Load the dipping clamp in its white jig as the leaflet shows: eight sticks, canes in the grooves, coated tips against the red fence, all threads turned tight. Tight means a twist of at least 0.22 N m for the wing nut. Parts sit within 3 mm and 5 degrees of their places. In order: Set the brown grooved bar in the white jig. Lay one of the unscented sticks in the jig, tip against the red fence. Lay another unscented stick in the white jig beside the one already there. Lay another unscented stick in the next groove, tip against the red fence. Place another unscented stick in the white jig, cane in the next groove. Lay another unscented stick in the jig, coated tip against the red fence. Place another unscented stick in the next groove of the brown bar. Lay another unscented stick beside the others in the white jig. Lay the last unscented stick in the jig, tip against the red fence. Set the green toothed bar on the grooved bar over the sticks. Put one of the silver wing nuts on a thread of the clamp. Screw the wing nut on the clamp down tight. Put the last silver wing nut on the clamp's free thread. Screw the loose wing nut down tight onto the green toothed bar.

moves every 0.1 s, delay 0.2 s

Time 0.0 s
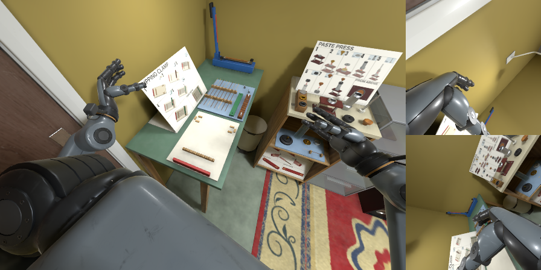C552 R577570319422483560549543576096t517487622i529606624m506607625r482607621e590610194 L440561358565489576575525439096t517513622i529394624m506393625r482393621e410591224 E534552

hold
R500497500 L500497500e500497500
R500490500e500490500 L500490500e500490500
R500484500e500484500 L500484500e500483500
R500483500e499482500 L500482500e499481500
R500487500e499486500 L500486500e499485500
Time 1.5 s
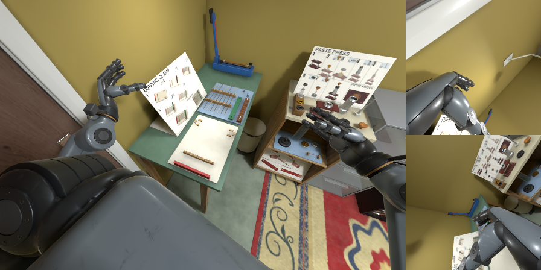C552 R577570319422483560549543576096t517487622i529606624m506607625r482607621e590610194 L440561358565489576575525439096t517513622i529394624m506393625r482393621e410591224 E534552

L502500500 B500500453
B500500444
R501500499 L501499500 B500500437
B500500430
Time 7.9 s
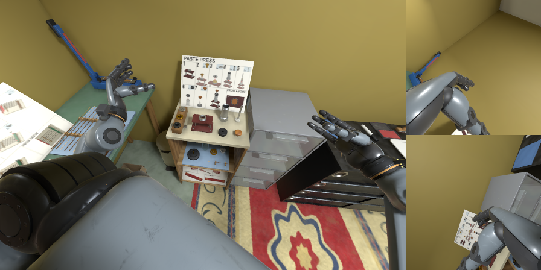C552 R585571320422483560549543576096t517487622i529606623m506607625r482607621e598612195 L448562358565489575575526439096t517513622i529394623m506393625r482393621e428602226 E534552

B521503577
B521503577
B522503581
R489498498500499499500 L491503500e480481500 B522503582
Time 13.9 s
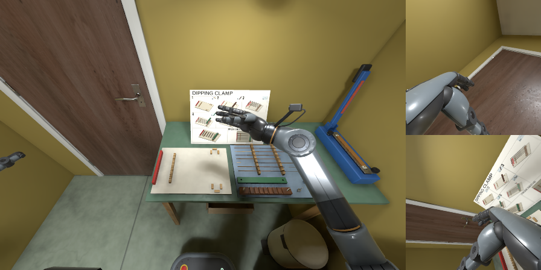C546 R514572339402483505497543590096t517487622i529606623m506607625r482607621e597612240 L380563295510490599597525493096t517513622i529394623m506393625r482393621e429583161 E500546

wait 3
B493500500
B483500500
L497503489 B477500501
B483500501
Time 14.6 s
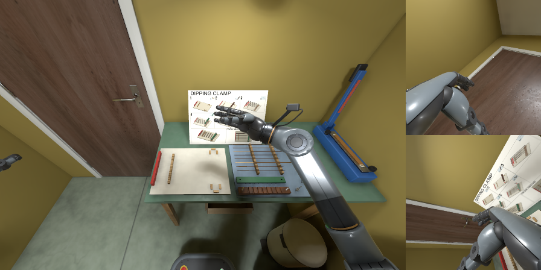C547 R514572339402483505497543590096t517487622i529606623m506607625r482607621e597612240 L379563294509490599597525493096t517513622i529394623m506393625r482393621e429583160 E500546

hold
hold
hold
hold
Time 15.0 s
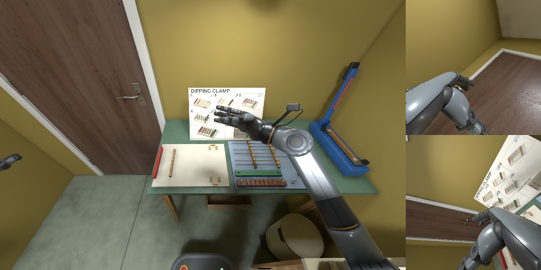C546 R514571340402483504497542591096t517487622i529606623m506607625r482607621e597613243 L379563295509489599597525494096t517513622i529394623m506393625r482393621e429584164 E500546

hold
hold
hold
hold
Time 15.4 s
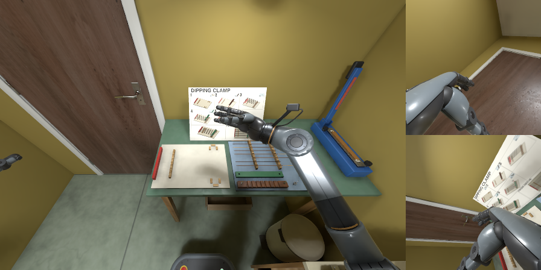C546 R514572339402483505497543590096t517487622i529606623m506607625r482607621e597612241 L379563295509490599597525493096t517513622i529394623m506393625r482393621e429584161 E500546

R500501500
Rr500499500
Rr502480501
Rr504448488
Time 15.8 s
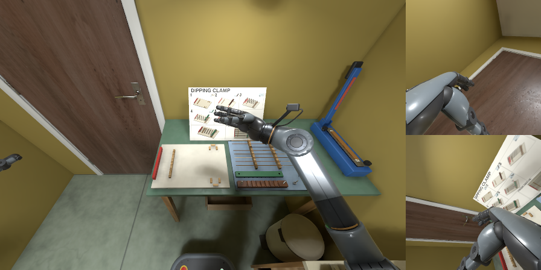C546 R514572339402483505497543590096t517487622i529606623m506607625r482607621e597612240 L379563294509490599597525493096t517513622i529394623m506393625r482393621e429584160 E500546

Rr505438458
Rr503459448
Rr500486461
hold
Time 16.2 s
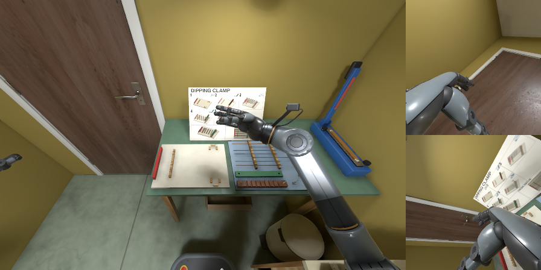C546 R513571339402483505497543590096t517487622i529606623m506607625r487554607e597612241 L379563295509490599597525493096t517513622i529394623m506393625r482393621e429584161 E500546

Rr500500495
hold
R500499498499500501500
R501495498498500504500
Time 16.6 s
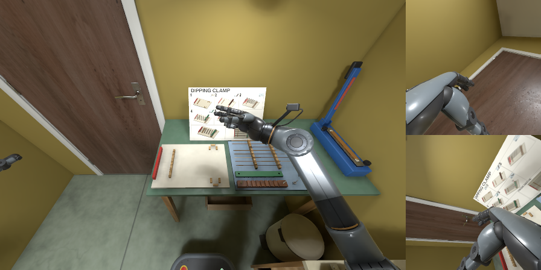C546 R513571339402483505497543590096t517487622i529606623m506607625r487540568e597612241 L379563295509490599597525493096t517513622i529394623m506393625r482393621e429584161 E500546

R501490497496500508500e497499514
R502484496494500513500e498498514
R503479496491499517500e498498514
R505475497488499521500e498499514 Le506533519
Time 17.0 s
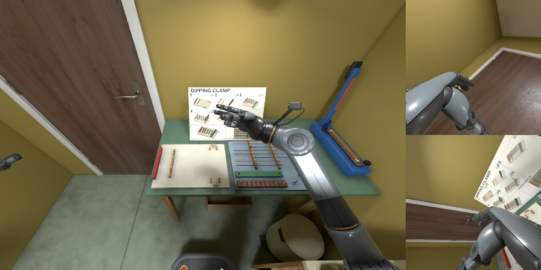C546 R514569339403477505494546589096t517487622i529606623m506607625r487540567e597612241 L379563295509490599597525493096t517513622i529394623m506393625r482393621e429584161 E500546

R508470497485498526500e498499514
R511468497482497529500e497499514
R514467498479496532500e497498514
R518467500476494536500e498498514
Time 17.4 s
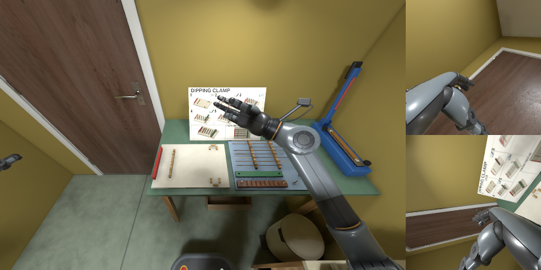C546 R516557339414450510476557579096t517487622i529606623m506607625r487540567e598611241 L379563295509490599597525493096t517513622i529394623m506393625r482393621e429584161 E500546

R521469503473492539500e498499514 L497504492
R523473506470490541500e497499514
R525478508467488543500e497499514 Le506532518
R525485511464485546500e498499514 Le506532518
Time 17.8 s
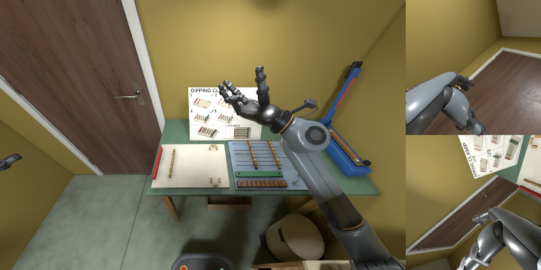C546 R524541340447420529439559552096t517487622i529606623m506607625r487540567e600610242 L379563295509490599597525493096t517513622i529394623m506393625r482393621e429584161 E500546

R524492513461483548500e498498514 Le506533519
R520501515459481548500
R515508515458480549500
R509516515456479550500
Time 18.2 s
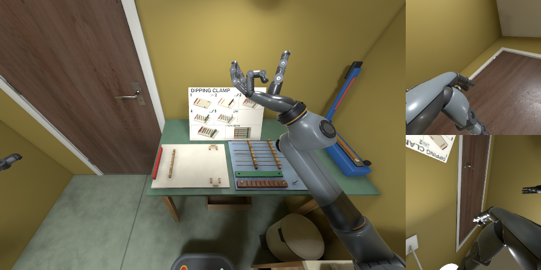C546 R536534347490427567403521510096t517487622i529606623m506607625r487540567e601609243 L379563295509490599597525493096t517513622i529394623m506393625r482393621e429584161 E500546

R503523513454478550500
R500529511452479548500
R499534508452482545500
R501538506454488540500
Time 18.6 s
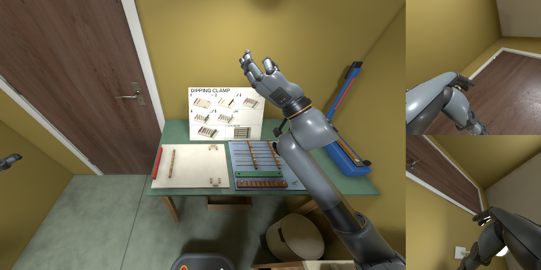C546 R541542356498484599416448489096t517487622i529606623m506607625r487540567e602608243 L379563295509490599597525493096t517513622i529394623m506393625r482393621e429584161 E500546

R503541503456492532500e505494508
R504543498458494526500e507491507 Le506532518
R502543491460495521500e509490506 Le506532518
R501542485461496518500e510489507 Le506533519
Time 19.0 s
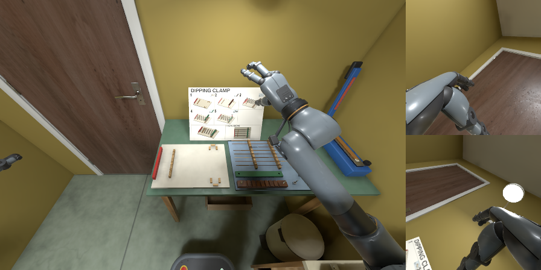C546 R540560359470543585459414529096t517487622i529606623m506607625r487540567e605605242 L379563295509490599597525493096t517513622i529394623m506393625r482393621e429584161 E500546

R498541480462495514500e510488508
R499543475464495508500e510487508 Le506533519
R507549472469493496500e512485507
R519555470476490483500e514482506
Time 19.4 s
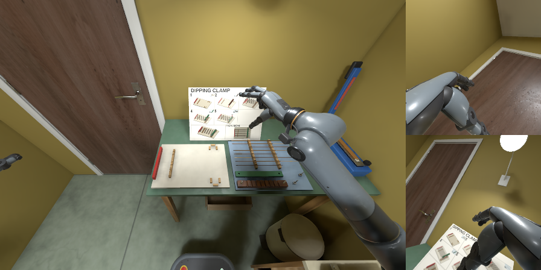C546 R539580353448572547476436573096t517487622i529606623m506607625r487540567e610601239 L379563295509490599597525493096t517513622i529394623m506393625r482393621e429584161 E500546

R529551474486487476500e513481507
R532543479492486476500e510483509
R531533483496486478500e508486511 Le506532518
R528526486498487481500e506489512 Le507533519
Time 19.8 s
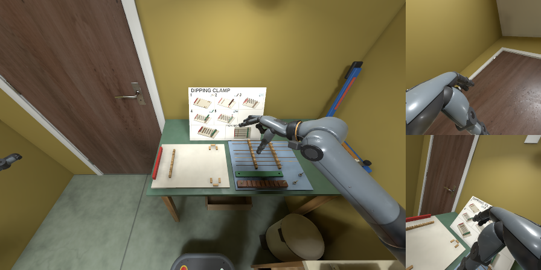C546 R547602340461591512457471586096t517487622i529606623m506607625r487540567e616594234 L379563295509490599597525493096t517513622i529394623m506393625r482393621e429584161 E500546

R525521488498488484500e505491513
R521516489498490487500e503493514
R517513490498492490500e502495514 Le505532518
R513509492499494493500e501497515 Le506532518
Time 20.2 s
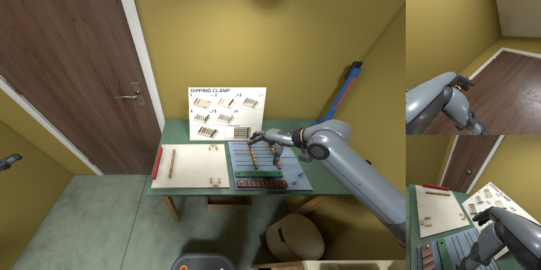C546 R560615334488599502435490576096t517487622i529606623m506607625r487540567e619589232 L379563295509490599597525493096t517513622i529394623m506393625r482393621e430584161 E500546

R509506494499495495500
R505504496
R502502497
hold
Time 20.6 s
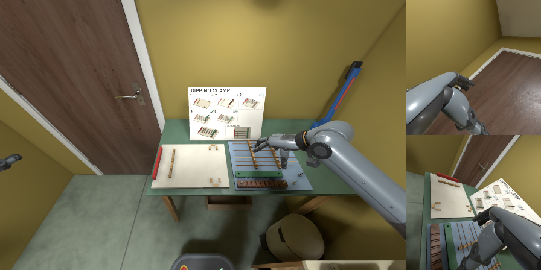C546 R566619332499600500427500569096t517487622i529606623m506607625r487540567e621587232 L379563295509490599597525493096t517513622i529394623m506393625r482393621e429584161 E500546

hold
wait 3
R501501496
hold
hold
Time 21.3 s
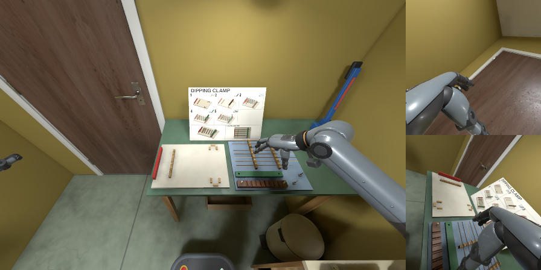C546 R566619331500600500427500568096t517487622i529606623m506607625r487540567e621586231 L379563295509490599597525493096t517513622i529394623m506393625r482393621e429584161 E500546

hold
R500502498t500501500
R500506497500504500500t500506502i499494501m500494500
R501512496500508500500t500511502i499489501m500488500
R501518494501512500500t500514501i499488501m500488500
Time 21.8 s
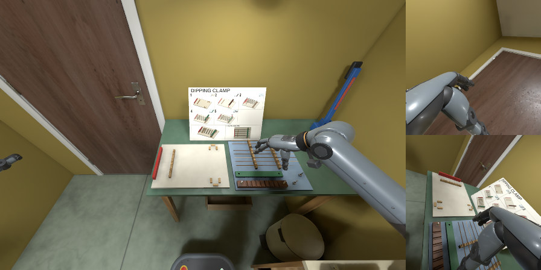C546 R566619331500600500427500568096t517487622i529606623m506607625r487540567e621586231 L379563295509490599597525493096t517513622i529394623m506393625r482393621e429584161 E500546

R501523493501515500500t500511500i499488500m500488500
R500526493500517500500t500509499i499488500m500488500
R500527493500518499500t500511500i499489500m500488500
R500526493501518499500t500514500i499489500m500488500
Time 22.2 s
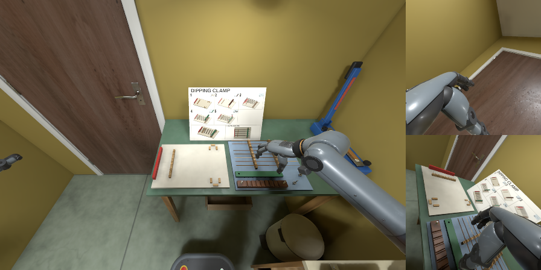C546 R567626330500600500439500580074t517502624i528592625m506593625r487540567e619589226 L379563295509490599597525493096t517513622i529394623m506393625r482393621e429584161 E500546

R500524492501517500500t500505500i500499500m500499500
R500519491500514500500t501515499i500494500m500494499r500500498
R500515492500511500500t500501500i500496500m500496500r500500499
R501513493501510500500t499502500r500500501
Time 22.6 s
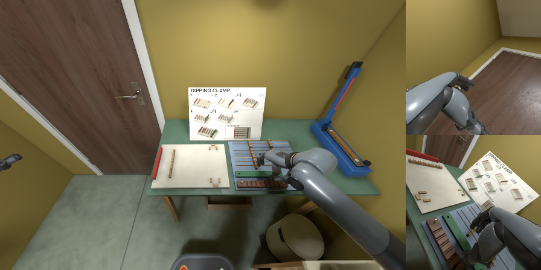C546 R566637327500600500463500593049t517514624i526579625m506580625r487540567e614596220 L379563295509490599597525493096t517513622i529394623m506393625r482393621e430584161 E500546

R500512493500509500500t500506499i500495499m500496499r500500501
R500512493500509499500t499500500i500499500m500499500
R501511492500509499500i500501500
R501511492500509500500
